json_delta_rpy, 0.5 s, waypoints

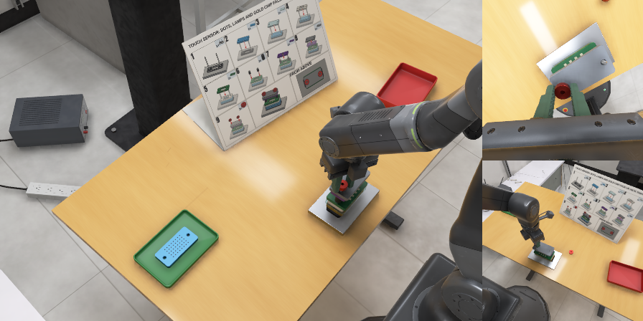R 400 -77 903, 0 -1 -100, -46 -89 0, 24. Base. Camera 133 565 1863, 40 -45 -80, -75 -66 0

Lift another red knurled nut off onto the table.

{"arm": {"position": {"x": 6.6, "y": 7.0, "z": 28.3}, "rotation": {"roll": 0.0, "pitch": 0.0, "yaw": -13.2}, "grip": 0.17}, "base": {"forward": -0.1, "left": 0.1, "turn_left": 0.0}}
